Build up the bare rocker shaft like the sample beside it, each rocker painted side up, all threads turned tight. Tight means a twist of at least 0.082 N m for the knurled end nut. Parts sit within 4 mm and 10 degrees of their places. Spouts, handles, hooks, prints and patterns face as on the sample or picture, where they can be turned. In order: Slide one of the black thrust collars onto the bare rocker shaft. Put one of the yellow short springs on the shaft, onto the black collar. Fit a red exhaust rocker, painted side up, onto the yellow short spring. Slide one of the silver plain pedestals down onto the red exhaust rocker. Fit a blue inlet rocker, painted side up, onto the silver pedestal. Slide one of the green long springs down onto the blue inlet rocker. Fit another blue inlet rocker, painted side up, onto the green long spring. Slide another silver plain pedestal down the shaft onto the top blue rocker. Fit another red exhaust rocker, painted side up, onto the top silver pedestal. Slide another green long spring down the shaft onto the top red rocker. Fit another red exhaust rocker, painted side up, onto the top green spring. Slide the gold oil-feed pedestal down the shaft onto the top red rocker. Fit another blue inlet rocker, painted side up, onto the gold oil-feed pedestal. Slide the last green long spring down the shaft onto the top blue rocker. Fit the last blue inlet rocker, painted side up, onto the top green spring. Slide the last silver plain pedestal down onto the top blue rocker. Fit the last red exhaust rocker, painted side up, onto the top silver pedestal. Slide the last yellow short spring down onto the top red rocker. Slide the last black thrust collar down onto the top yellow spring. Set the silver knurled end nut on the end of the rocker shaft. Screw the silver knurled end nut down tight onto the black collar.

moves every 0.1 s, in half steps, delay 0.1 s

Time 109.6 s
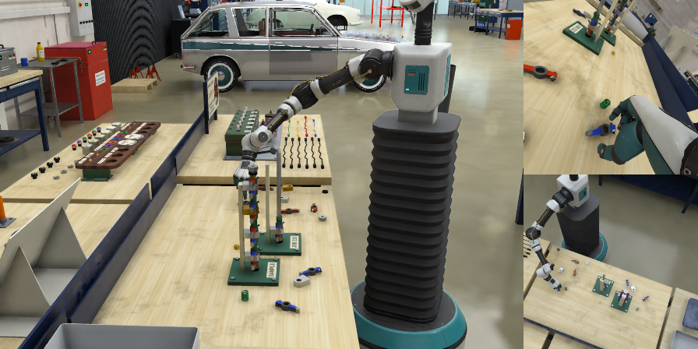C519 R486700774500600500470500405031t515515624i516578625m506544574r490540566l478539559e550608832

hold
R503496496
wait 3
R497506493500498500500t500505500i500495500
R494516487
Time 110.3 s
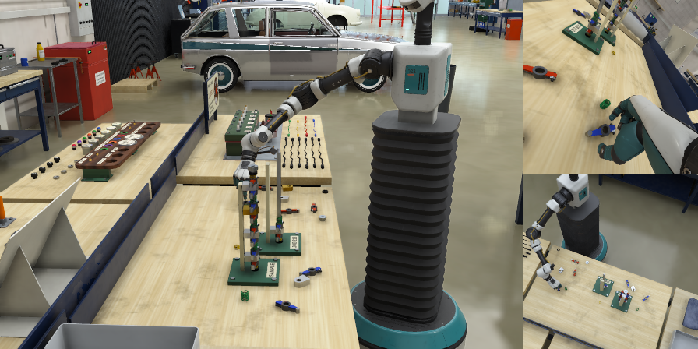C519 R486700774500600500470500405031t515515624i516578625m506544574r490540566l478539559e550608832

R492528485500498500500t500505500
R494530487t500504500i500496500
R497526491t500504500i500496500
R501516494t500504500i500496500
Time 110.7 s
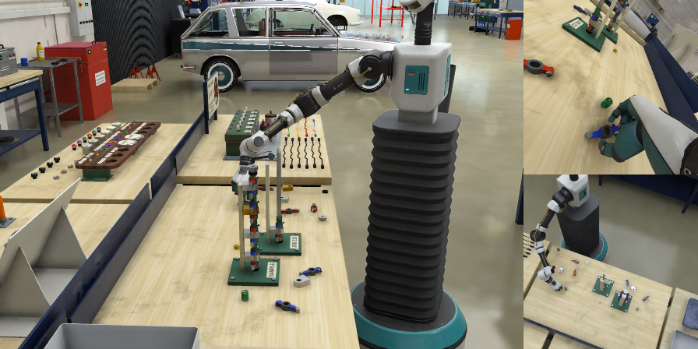C519 R484706772500600500471500404022t515521625i516573625m506544574r490540566l478539559e552616826

Rt500504500i500496500
R502500498t499505500i499496500
R502496498t499505500i499496500
Rt500505500i500495500
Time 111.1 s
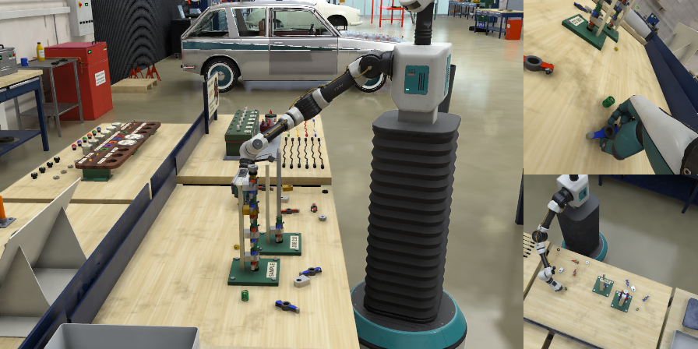C519 R484708771500600500471500404015t515526625i515568625m506544574r490540566l478539559e552619823

Rt500505500i500495500
Rt500501500i500499500
Rt501504499i501495499
Rt501509497i501491497m500500497r500500497l501501498
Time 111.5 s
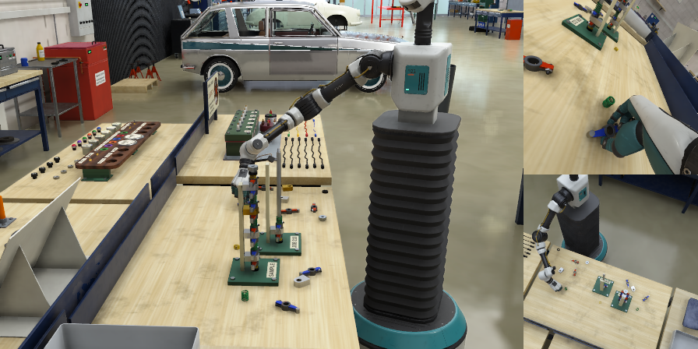C519 R484708771500600500471500404011t515528625i515566626m506544574r490540566l478539559e552619823

Rt501512497i501489497
R502490498t501511497m500500497l501501497
R502482498t501512497i502489497m500500497r500500497
R502468500m500500497l500500498
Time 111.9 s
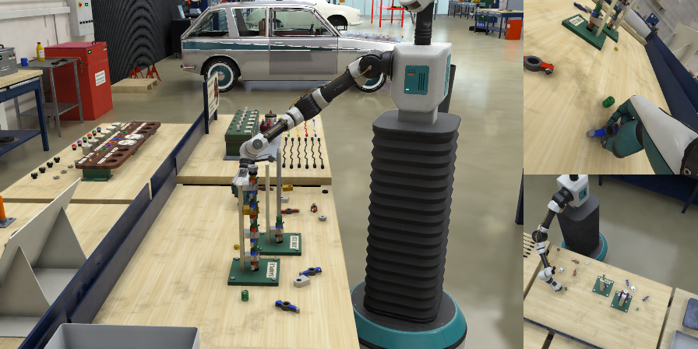C519 R484708771500600500471500404010t515530624i515565625m506544571r490540563l479540557e552619823

R504452499m500500497r500500497l500500498
R507446493500502500500m500500497r500500497l500500498
R515452482500508500500
R525466467500516500500m500500497r500501497l500501498
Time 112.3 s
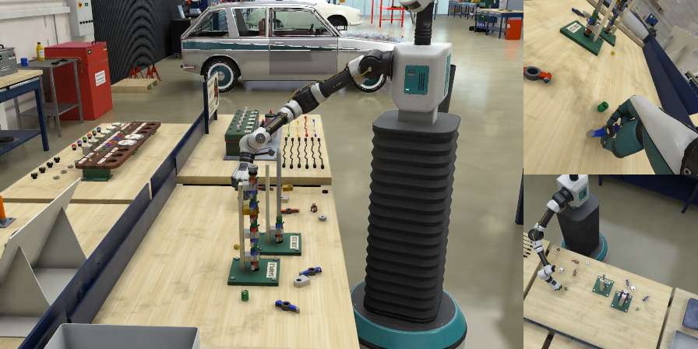C519 R485700771500600500470500405009t515530624i516565625m507544567r491540559l479540554e550612829

R534480450500522500500
R541488439500526500500m500500497r499501498l500501498
R547496432500530498500
R549498429500534500500
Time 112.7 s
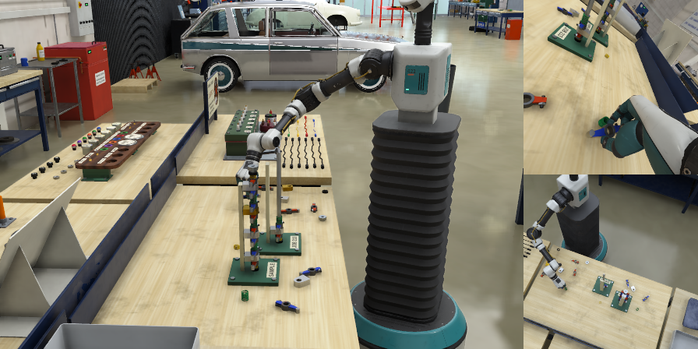C519 R491697761500600500457500410009t515530624i516565625m507544564r490541557l479541552e552612833

R548502424500536500500m500501499r500502499
R548504422500538502500
R546506426500536502500
R542506434500532502500
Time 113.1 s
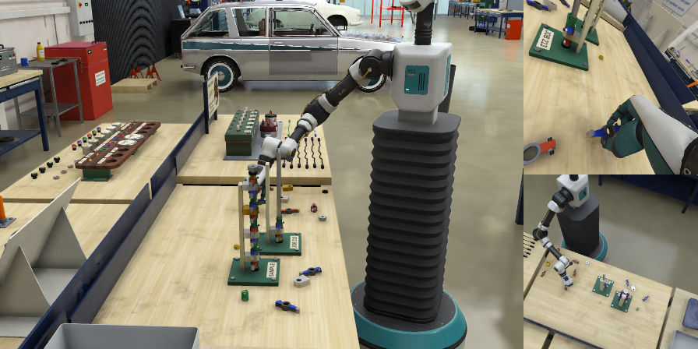C519 R500698747500600500437500423010t515530624i516565625m507545563r490543556l478541551e562626828

R537504445500526500500
R531504454500522500500
R524504463500516500500
R521504471500514500500
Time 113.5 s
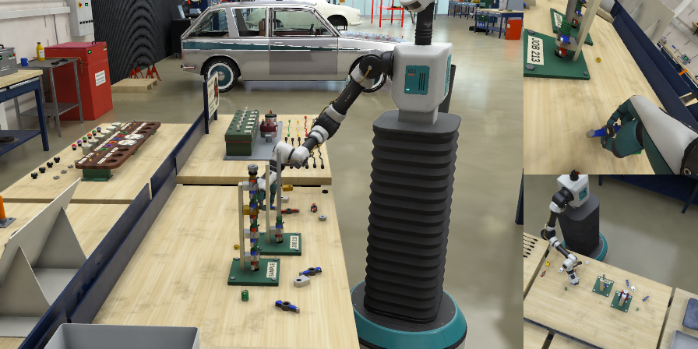C519 R506699737500600500424500435010t515530624i516565625m507545563r490543556l478541551e572639818

R513502480
R510500489500506500500
R505496495
hold
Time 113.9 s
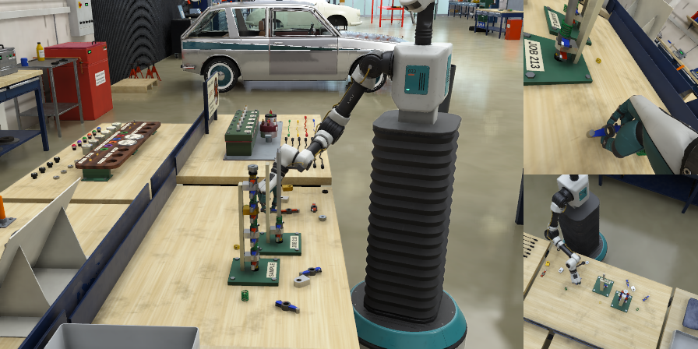C519 R509700733500600500421500439010t515530624i516565625m507545563r490543556l478541551e576642813

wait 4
R500498500
hold
hold
hold
R502510500
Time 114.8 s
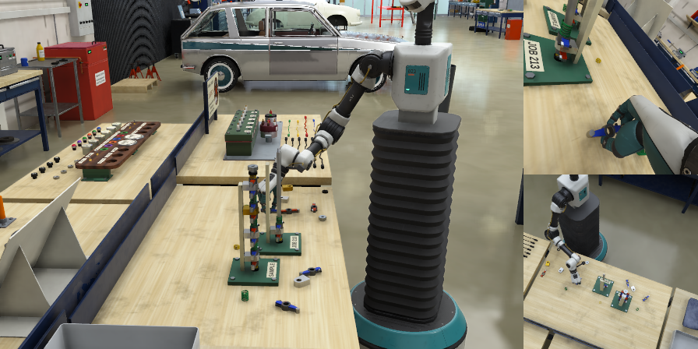C519 R509700733500600500420500439010t515530624i516565625m507545563r490543556l478541551e576643812

R502522500
R502530500
R502528500
R502522500
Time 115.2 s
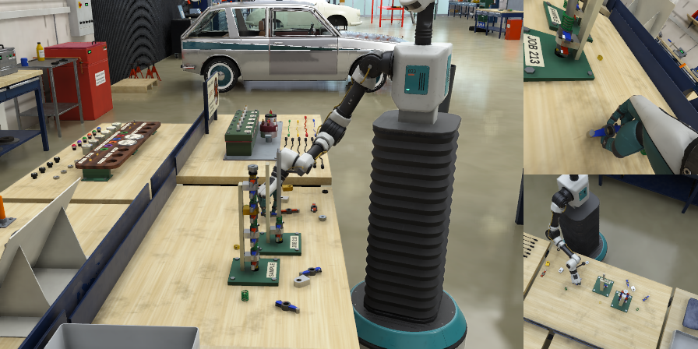C519 R508705733501600500420500439010t515530624i516565625m507545563r490543556l478541551e577644811

R502514498
R500504498
hold
hold
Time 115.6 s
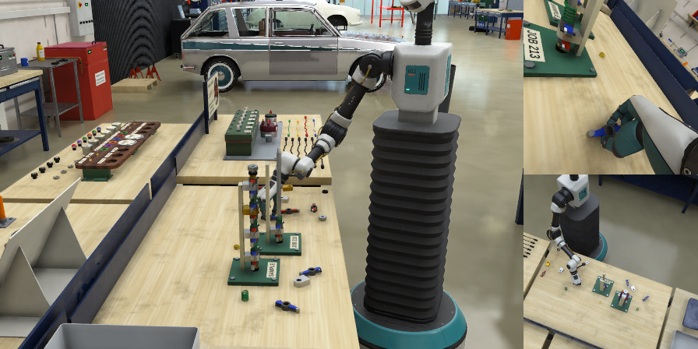C519 R508708733501600500420500439010t515530624i516565625m507545563r490543556l478541551e578644809

hold
Rt500506499i500494499
Rt499500500i500499500
Rt500498500i500502500
Rt500496500i500504500
Rt500489500i500511500m500499503r500499502l500499502
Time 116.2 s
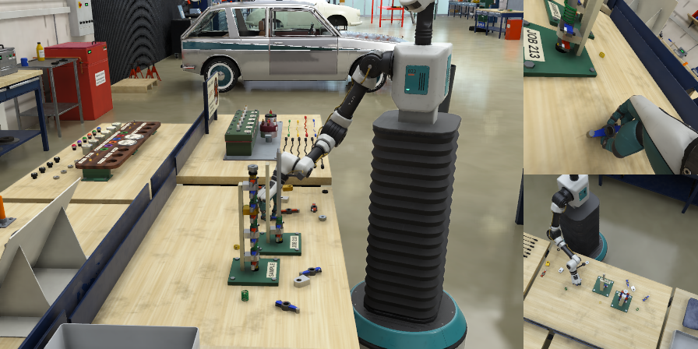C519 R508708733500600500420500439012t515528625i515566626m507545563r490543556l478541551e578644809

Rt500486500i500512500m500499507r500497503l500499504
Rt500490500m500498507r500498506l500499503
Rm500499507r500499504l501499505
Rm500500505
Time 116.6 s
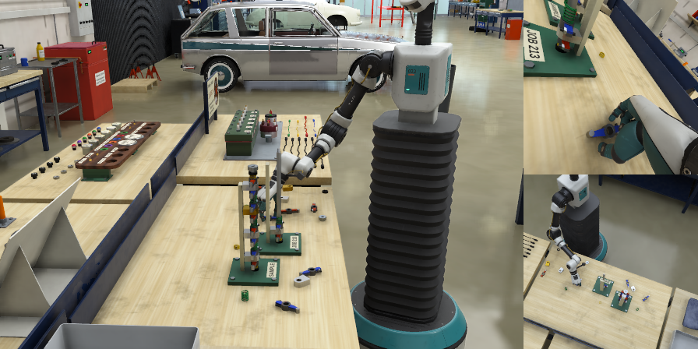C519 R508708733500600500420500439030t515516625i515578626m507544569r490540559l478540554e578644809

Rr500500502l501499504
R502492500r500500502l500500502
R502482500r500500502
R502470500m500500501r500500502l500500501
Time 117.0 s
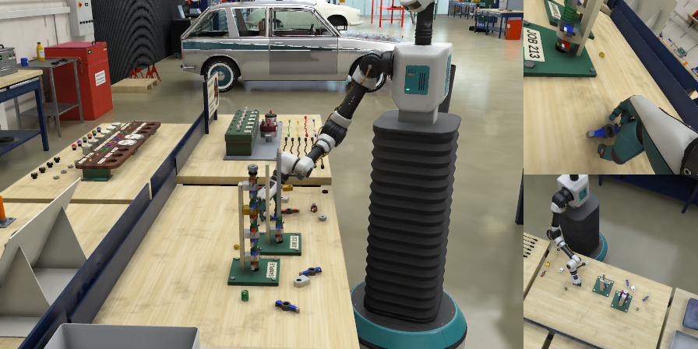C519 R508708733500600500420500439031t515515625i515579626m507544573r490540563l479539559e578644809

R502458498r500500502
R502456500496500497500r500500502
R500462502491500493500
R499476508484500487500
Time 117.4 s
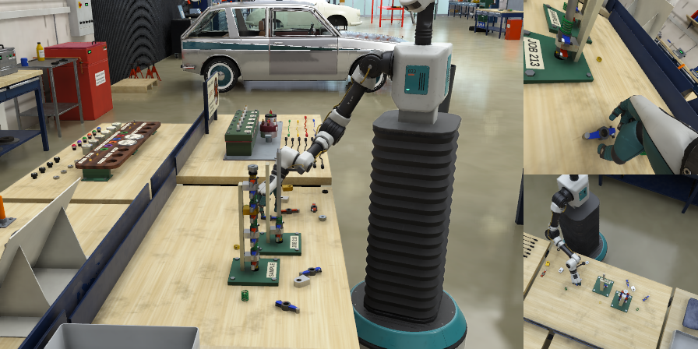C519 R509701733501600499420500439031t515515625i515579626m507544574r490540565l479539560e576643812

R501486508476500482500
R502496512471502477500
R500500512467502475500
R500504514467502477500
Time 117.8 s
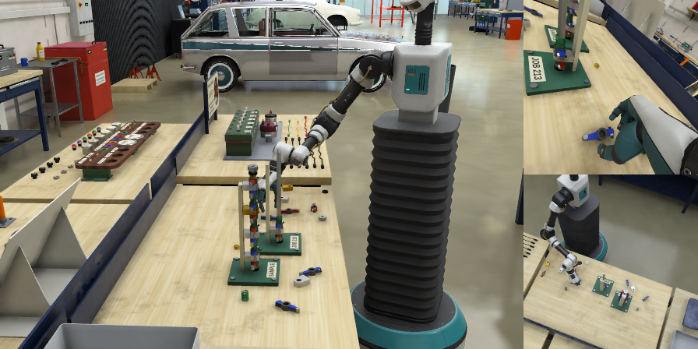C519 R509698734511598485420500440031t515515625i515579626m507544574r490540566l479539560e571637820

R500504514471502479500
R502504512476502482500
R501502508482502485500
R501502504487502490500
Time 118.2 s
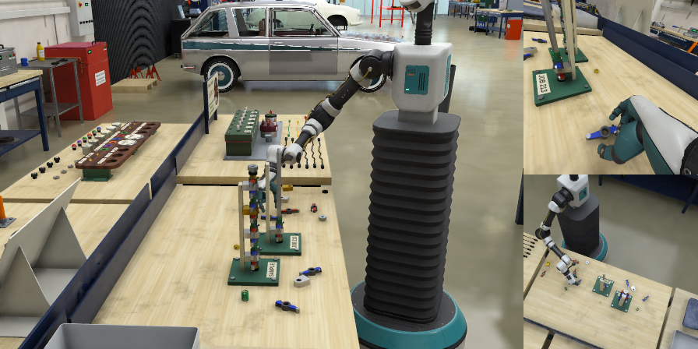C519 R509699736525591466419500441031t515515625i515579626m507544574r490540566l479539560e566631826

R502500502491500495500
R502498500494500497500
hold
hold
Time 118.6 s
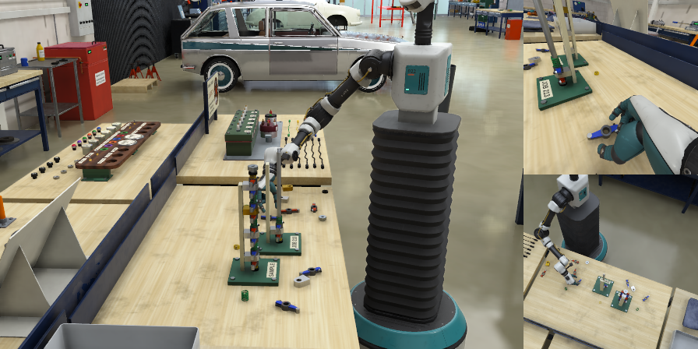C519 R509700737529587460419500441031t515515625i515579626m507544574r490540566l479539560e565630828

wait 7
R501508492t500505500i500495500
R498520486
R496532483t500505500i500495500
R496534485t500505500i500494500
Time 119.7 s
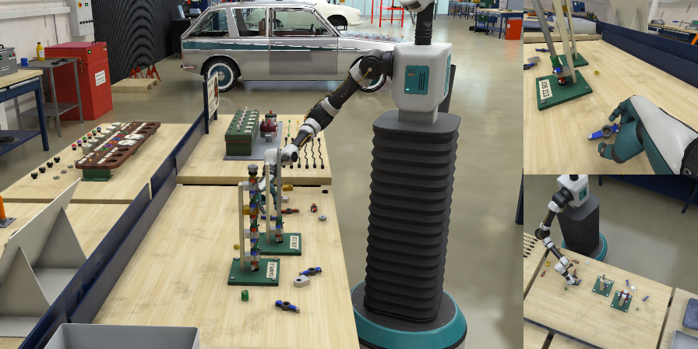C519 R509702736529587459419500441027t515518625i515575626m507544574r490540566l479539560e566632825

R498528490t500505500i500494500
R501518494t500505500i500494500
Rt500505500i500494500
Rt500505500i500494500
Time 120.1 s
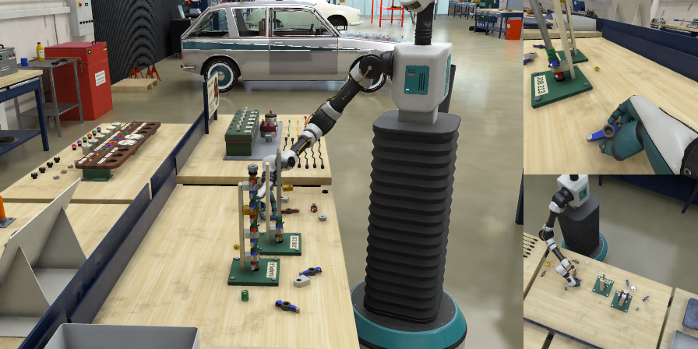C519 R508708734530587460419500441018t515523625i515569626m507544574r490540566l479539560e567635819

Rt500506500i500494500
Rt499506500i500494500
Rt499503499i500497499
Rt500507498i501493498m500500499r500500499l500500499
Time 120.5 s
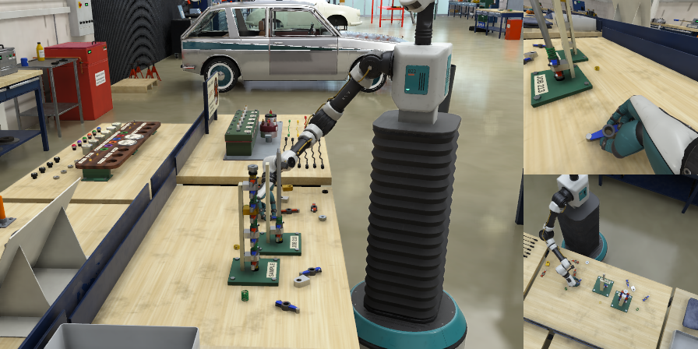C519 R508708734530587460419500441012t516527625i515564626m507544574r490540566l479539560e568635819

Rt501512496i502489496m500500497r500500497l501500497
Rt500512497
Rt500508498i501493498m500500497r500500497
R502492498t499506499i500496499m500500497r500500497l500500498
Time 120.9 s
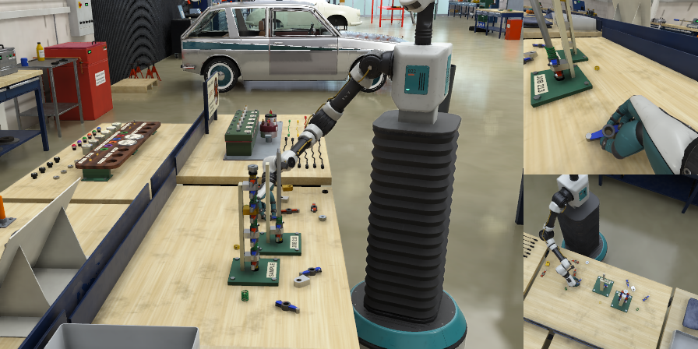C519 R508708734530587460419500441011t516527625i516562625m507544572r490540563l479539557e568635819

R502484498m500500497l500500498
R500468498i501495499m500500497r500501498
R502450498t501506499m500500497l500501498
R505432495500504500500
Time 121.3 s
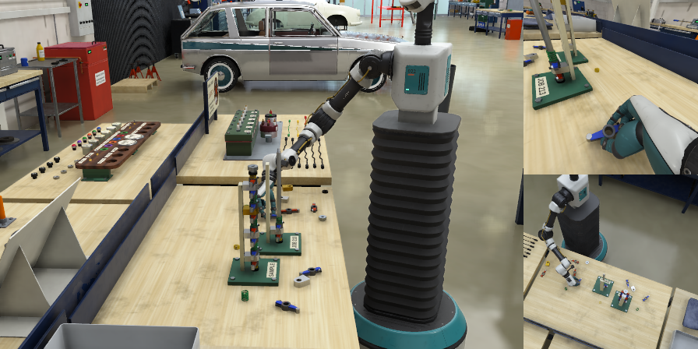C519 R508705734529587460419500441011t515527625i515563626m507544568r490541561l479539555e567635820

R508420487500510500500t501507498i501493498r499501499
R512412475500516500500t501508498i501492498m500500499r499501498l500501499
R517408466500524500500t501509497i501491497m500501498l500501498
R523404455500532500500t501510498i501490497r500501498
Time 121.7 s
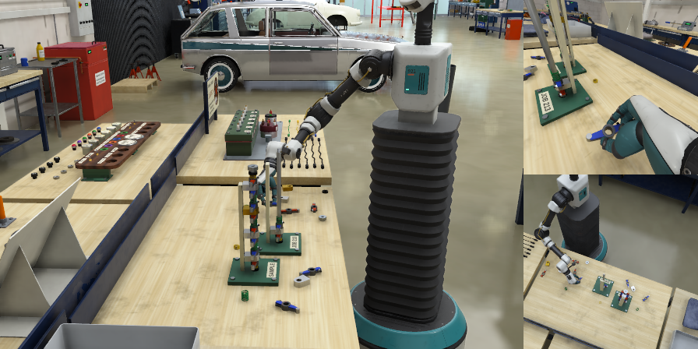C519 R509690731526587458415500447011t515528624i516563626m507544566r490542559l478541553e565630827

R526404449500538500500t501511497i501489496m500501498r500501498l500501498
R526406445500540500500t501512497i502489497m500500498r500501498
R525406443500542500500
R527412443500542500500
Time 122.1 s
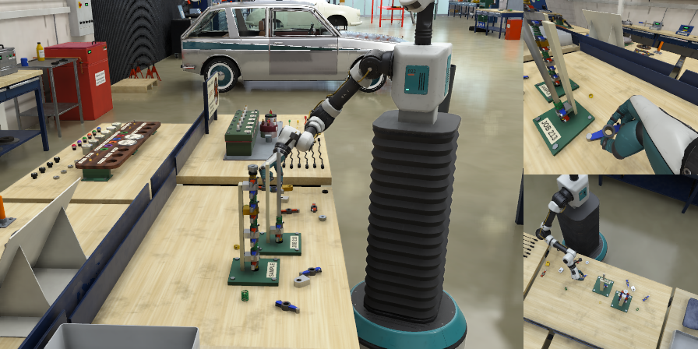C519 R513672721515587453405500470011t515528624i515563625m507545564r490543557l478542551e567632825

R527416443500540500500
R527416443500540500500
R527418443500540500500
R527420443500540500500
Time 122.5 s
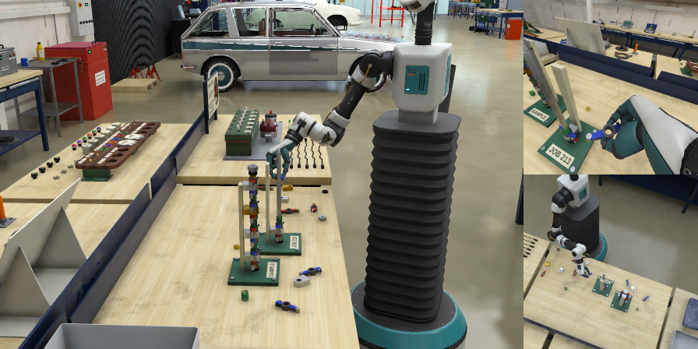C519 R517656711501587450400500497011t515528624i516563626m507545563r490543556l478542551e576643806

R525422443500540500500
R523422441500540500500
R523422441500540500500
R523424443502540500500
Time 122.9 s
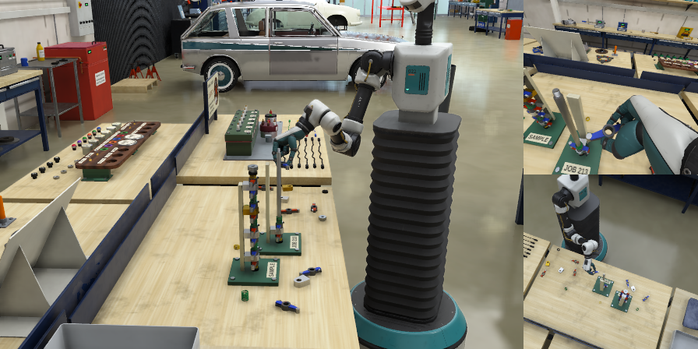C519 R521641700488586451403500524011t515528624i516563626m507545563r490543556l478542551e588646776

R521424442502540500500
R519428444500538500500
R516436450500532500500
R511444455500528500500
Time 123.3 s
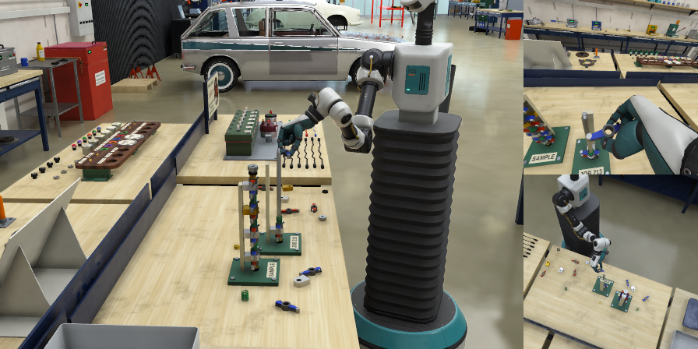C519 R524628689476587456413500548011t515528624i516563626m507545563r490543556l478542551e595637751

R506452460500524500500t502511497
R503462466500522500500
R502470472500516500500
R503478480500512502500
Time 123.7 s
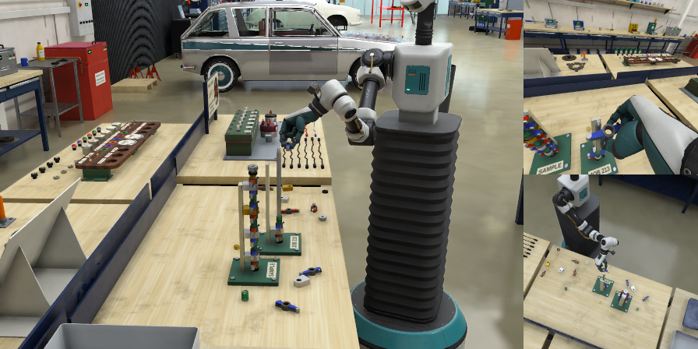C519 R524620681470587461422500562010t516528624i516563626m507545563r490543556l478542551e596626739

R502484488498508502500
R503490494
R502492498
hold
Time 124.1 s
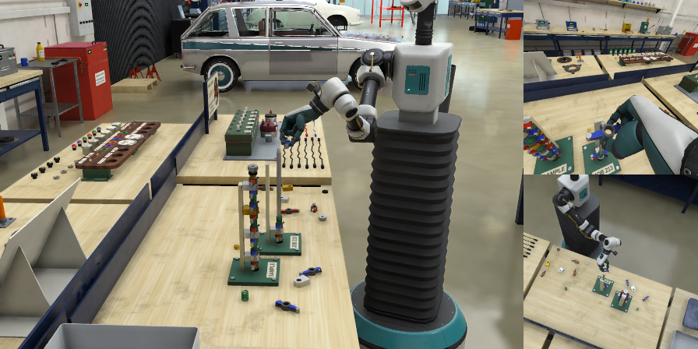C519 R524618679467587462425500566010t516528624i516563626m507545563r490543556l478542551e596622735

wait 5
R503496505
hold
hold
hold
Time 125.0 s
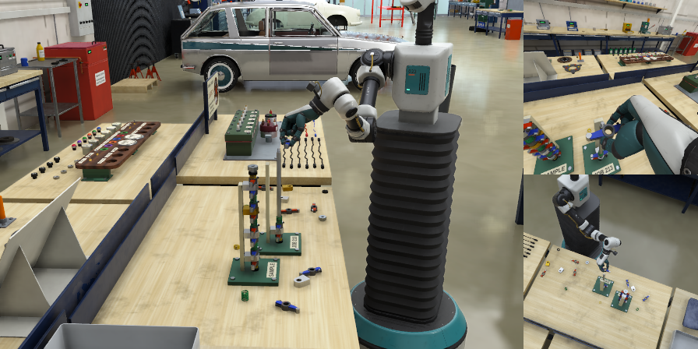C519 R524618679467587462424500565010t516528624i516563626m507545563r490543556l478542551e596622735

R492494501502500500500
R480494501
R470496499
R470500499
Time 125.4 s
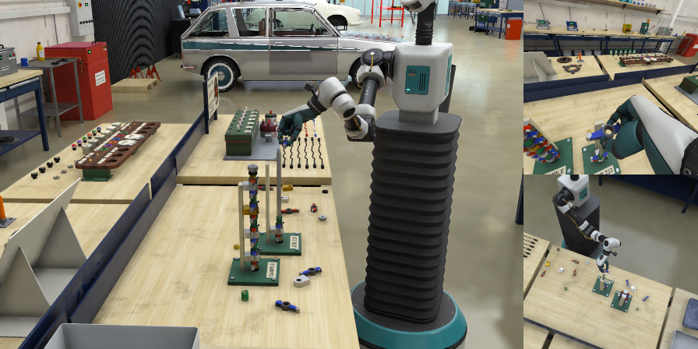C519 R522618679467587463424500566010t516528624i516563626m507545563r490543556l478542551e594622735

R480500501
R488504502
R498510502
R502518500
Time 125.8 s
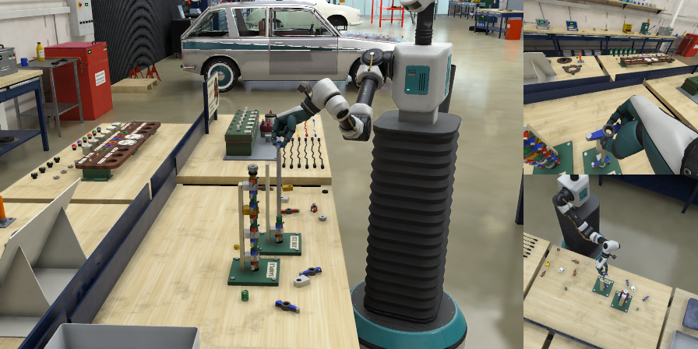C519 R517619679467587463424500566010t516528624i516563626m507545563r490543556l478542551e591621736

R504520501
R504522501
R504530503
R504542503
